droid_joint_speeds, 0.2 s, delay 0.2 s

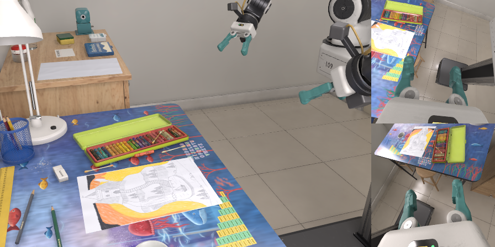R joints 64 19 10 135 -111 -53 -144, 356 -330 937, 65 44 -62, 55 -84 -3, 72. L joints 25 22 -2 115 -130 -75 -142, 407 197 990, 9 -78 -62, -100 -8 -4, 72. Torso joints 627. Camera 852 746 1250, -27 -86 -44, -95 30 0

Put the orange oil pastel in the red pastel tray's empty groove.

[-0.54, 0.25, 0.35, -0.23, 0.86, 0.90, -0.15, 0.00, 0.00, 0.00, 0.00, 0.01, 0.00, 0.00, 0.00, 0.00, 0.000]
